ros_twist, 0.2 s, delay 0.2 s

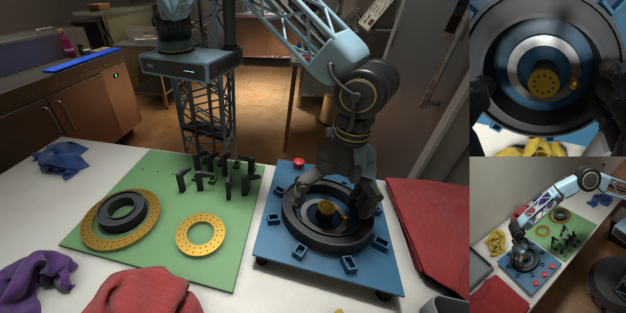R 455 758 111, -1 0 -100, -44 90 1, 126, tips 0 -77 176, 30 69 178, 0 71 178, -30 68 178. Camera 889 744 533, -70 -39 -60, -47 88 -3

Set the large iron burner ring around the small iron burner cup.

twist: {linear: {x: -0.002, y: -0.001, z: -0.014}, angular: {x: 0.00, y: 0.00, z: 0.00}}
gripper: {position: 0.111}
thumb: {thumb_x: 0.000, thumb_y: 0.000, thumb_z: 0.000}
index: {index_x: 0.000, index_y: 0.000, index_z: 0.000}
middle: {middle_x: 0.000, middle_y: 0.000, middle_z: 0.000}
ring: {ring_x: 0.000, ring_y: 0.000, ring_z: 0.000}
